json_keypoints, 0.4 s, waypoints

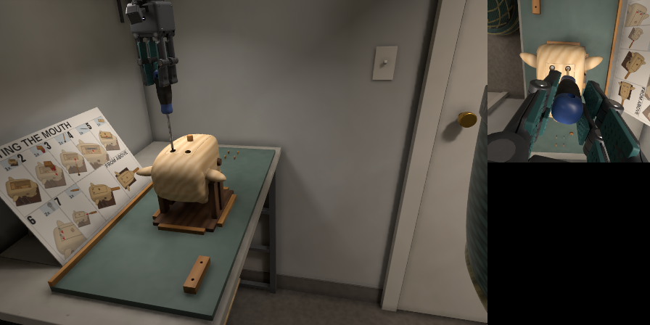R 751 -244 1218, 0 0 -100, 100 -8 0, 31. Base. Camera 293 341 1329, 37 -83 -42, -92 -39 -4
{"arm": {"points": [751.1, -244.1, 1337.9, 726.1, -241.7, 1217.8, 776.8, -245.5, 1217.9]}, "base": [0.0, 0.0, 0.000]}

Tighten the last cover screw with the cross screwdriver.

{"arm": {"points": [755.5, -246.9, 1334.4, 749.2, -239.1, 1214.4, 761.2, -255.1, 1214.4]}, "base": [-0.1, 0.0, 0.000]}
